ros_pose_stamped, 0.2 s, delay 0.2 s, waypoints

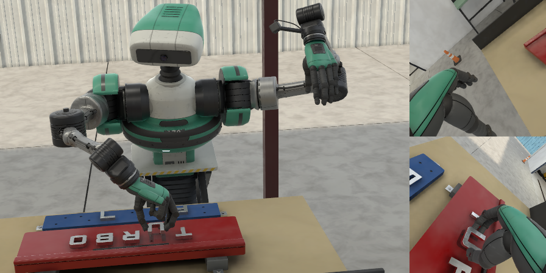R 645 -82 85, 1 0 -100, 1 100 0, 34, tips 15 22 124, 24 71 125, 6 71 125, -10 43 56, -22 42 51. L 447 361 332, 0 0 -100, -100 0 0, 96, tips 15 12 123, 21 -106 124, 4 -106 125, -13 -107 122, -28 -104 102. Base. Camera 2116 -98 811, -94 9 -32, 11 99 -4
right_pose: {position: {x: 0.6451, y: -0.0823, z: 0.0847}, orientation: {x: 0.004, y: 1.000, z: -0.001, w: 0.006}}
right_gripper: {position: 0.0345}
right_thumb: {thumb_x: 0.0152, thumb_y: 0.0217, thumb_z: 0.1242}
right_index: {index_x: 0.0243, index_y: 0.0712, index_z: 0.1252}
right_middle: {middle_x: 0.0063, middle_y: 0.0712, middle_z: 0.1251}
right_ring: {ring_x: -0.0105, ring_y: 0.0426, ring_z: 0.0557}
right_little: {little_x: -0.0221, little_y: 0.0417, little_z: 0.0508}
left_pose: {position: {x: 0.4465, y: 0.3607, z: 0.3323}, orientation: {x: 0.707, y: -0.707, z: 0.000, w: 0.000}}
left_gripper: {position: 0.0960}
left_thumb: {thumb_x: 0.0151, thumb_y: 0.0120, thumb_z: 0.1231}
left_index: {index_x: 0.0211, index_y: -0.1057, index_z: 0.1242}
left_middle: {middle_x: 0.0040, middle_y: -0.1062, middle_z: 0.1253}
left_ring: {ring_x: -0.0125, ring_y: -0.1069, ring_z: 0.1215}
left_little: {little_x: -0.0281, little_y: -0.1044, little_z: 0.1022}
base: {forward: 0.0000, left: 0.0000, turn_left: 0.000}

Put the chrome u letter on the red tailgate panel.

right_pose: {position: {x: 0.6450, y: -0.0812, z: 0.0748}, orientation: {x: 0.006, y: 1.000, z: -0.002, w: 0.006}}
right_gripper: {position: 0.0201}
right_thumb: {thumb_x: 0.0176, thumb_y: 0.0447, thumb_z: 0.1181}
right_index: {index_x: 0.0224, index_y: 0.0598, index_z: 0.1225}
right_middle: {middle_x: 0.0054, middle_y: 0.0595, middle_z: 0.1208}
right_ring: {ring_x: -0.0098, ring_y: 0.0420, ring_z: 0.0558}
right_little: {little_x: -0.0217, little_y: 0.0417, little_z: 0.0507}
left_pose: {position: {x: 0.4463, y: 0.3615, z: 0.3322}, orientation: {x: 0.707, y: -0.707, z: 0.000, w: 0.001}}
base: {forward: 0.0004, left: 0.0001, turn_left: 0.000}
